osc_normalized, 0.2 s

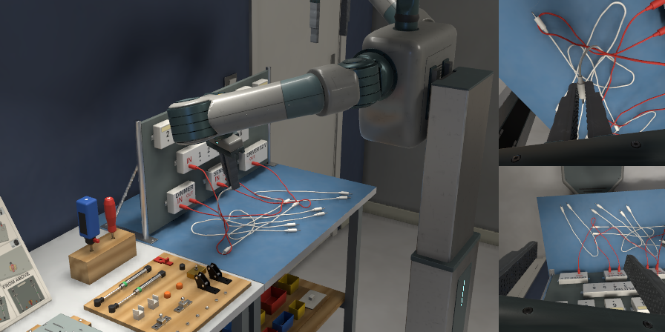R 342 -105 1467, 1 0 -100, 18 98 0, 128. L 453 251 1076, -7 -20 -98, 95 -33 0, 11. Base. Camera -655 1761 1909, 53 -76 -38, -82 -57 -1

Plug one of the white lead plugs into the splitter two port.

[0.000, 0.000, 0.000, 0.000, 0.000, 0.000, -1.00, 0.025, -0.088, 0.049, -0.009, -0.009, 0.351, 1.00, 0.000, 0.000, 0.000]
